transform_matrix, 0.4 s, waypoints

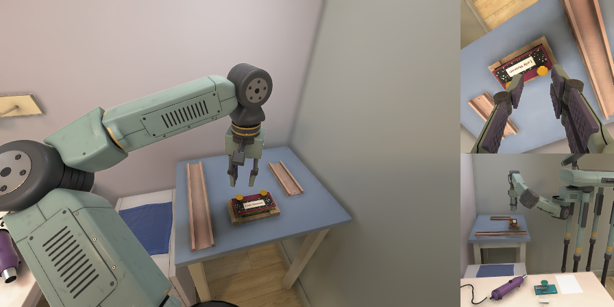R 556 -128 163, 0 0 -100, 46 89 0, 36. Base. Camera 241 -20 498, 78 -18 -60, -23 -97 0
matrix: -0.887 0.462 0.002 0.556 0.462 0.887 -0.005 -0.128 -0.004 -0.003 -1.000 0.163; gripper: 0.036
base: 0.000 0.000 0.000

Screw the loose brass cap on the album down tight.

matrix: -0.887 0.462 0.000 0.551 0.462 0.887 -0.003 -0.129 -0.001 -0.003 -1.000 0.176
